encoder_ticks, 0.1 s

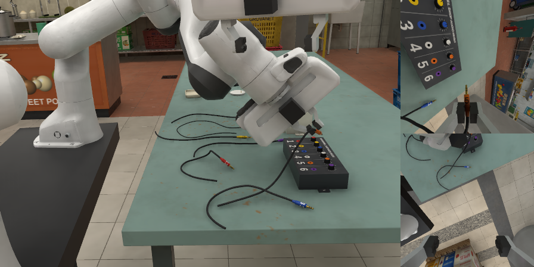R joints -64 -33 50 130 33 71 91, 527 -383 336, 11 9 -99, 87 -49 5, 80. L joints 1 65 64 84 -109 55 -5, 662 -178 137, 69 -16 -71, 69 -16 71, 6. Camera 405 -872 407, 4 93 -36, 100 -6 -4
1315,1674,2620,3522,2429,2859,3081,80,2057,2786,2778,3008,805,2673,1988,6

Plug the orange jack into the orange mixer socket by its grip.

1316,1674,2620,3522,2428,2859,3081,80,2021,2793,2798,3040,769,2669,2228,0
